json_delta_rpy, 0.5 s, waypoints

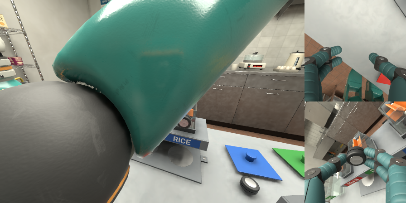R 467 25 220, 94 -10 -31, -31 -60 -74, 31, tips 0 -24 145, 12 24 146, -12 25 146. L 344 223 163, 1 1 -100, 33 -94 -1, 50, tips 0 34 145, 12 -33 147, -12 -33 147. Base. Head 0 23. Camera 201 0 340, 92 0 -39, 0 -100 0

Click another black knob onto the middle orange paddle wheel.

{"right": {"position": {"x": -0.5, "y": 20.5, "z": -38.9}, "rotation": {"roll": 0.2, "pitch": -4.0, "yaw": -1.7}, "grip": 0.13, "thumb": {"thumb_x": 0.0, "thumb_y": 7.8, "thumb_z": -2.1}, "index": {"index_x": 0.0, "index_y": -5.4, "index_z": -1.2}, "middle": {"middle_x": 0.0, "middle_y": -7.6, "middle_z": -2.0}}, "left": {"position": {"x": -0.2, "y": -0.3, "z": 0.0}, "thumb": {"thumb_x": 0.0, "thumb_y": 0.0, "thumb_z": -0.1}, "index": {"index_x": 0.0, "index_y": 0.0, "index_z": 0.1}, "middle": {"middle_x": 0.0, "middle_y": 0.0, "middle_z": 0.1}}, "base": {"forward": 0.0, "left": 0.1, "turn_left": 0.0}}
